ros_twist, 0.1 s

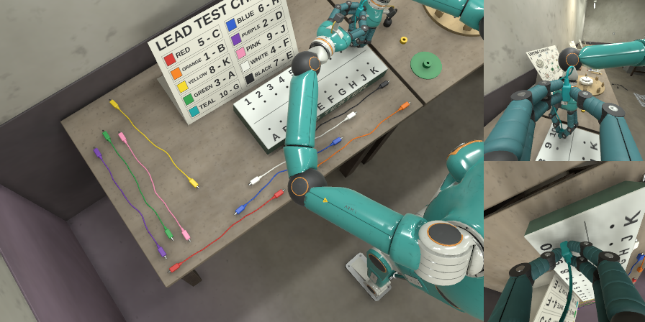R 648 -117 74, -2 35 -94, -95 30 13, 3, tips 0 -10 144, 12 12 146, -12 7 146. L 630 -57 283, 26 -96 -14, -96 -26 0, 9, tips 0 16 144, 12 -10 146, -12 -9 146. Base. Camera 176 637 1351, 26 -18 -95, -59 -81 0

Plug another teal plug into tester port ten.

right_twist: {linear: {x: -0.006, y: 0.005, z: 0.010}, angular: {x: 0.00, y: 0.00, z: 0.00}}
right_gripper: {position: 0.000}
right_thumb: {thumb_x: 0.000, thumb_y: 0.000, thumb_z: 0.000}
right_index: {index_x: 0.000, index_y: 0.000, index_z: 0.000}
right_middle: {middle_x: 0.000, middle_y: 0.000, middle_z: 0.000}
left_twist: {linear: {x: 0.000, y: 0.000, z: 0.000}, angular: {x: 0.00, y: 0.00, z: 0.00}}
left_gripper: {position: 0.000}
left_thumb: {thumb_x: 0.000, thumb_y: 0.000, thumb_z: 0.000}
left_index: {index_x: 0.000, index_y: 0.000, index_z: 0.000}
left_middle: {middle_x: 0.000, middle_y: 0.000, middle_z: 0.000}
cmd_vel: {linear: {x: 0.000, y: 0.000}, angular: {z: 0.00}}
